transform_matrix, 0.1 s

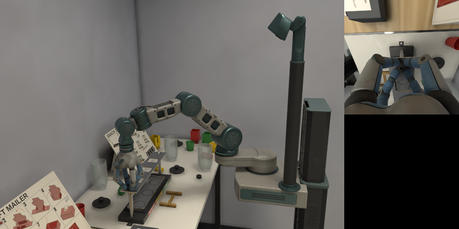R 592 339 175, 0 0 -100, 69 -73 0, 22, tips 0 -21 156, 21 0 156, 0 21 157, -21 0 157. Base. Camera 28 1516 851, 28 -92 -28, -96 -28 -4
matrix: 0.725 0.689 -0.001 0.592 0.689 -0.725 -0.003 0.339 -0.002 0.002 -1.000 0.175; gripper: 0.022; thumb: 0.000 -0.021 0.156; index: 0.021 0.000 0.156; middle: 0.000 0.021 0.157; ring: -0.021 0.000 0.157
base: 0.000 0.000 0.000

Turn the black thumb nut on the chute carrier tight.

matrix: 0.968 0.251 0.006 0.591 0.251 -0.968 -0.005 0.339 0.005 0.006 -1.000 0.176; gripper: 0.007; thumb: 0.000 -0.004 0.147; index: -0.006 0.000 0.140; middle: 0.000 -0.007 0.140; ring: 0.007 0.000 0.141
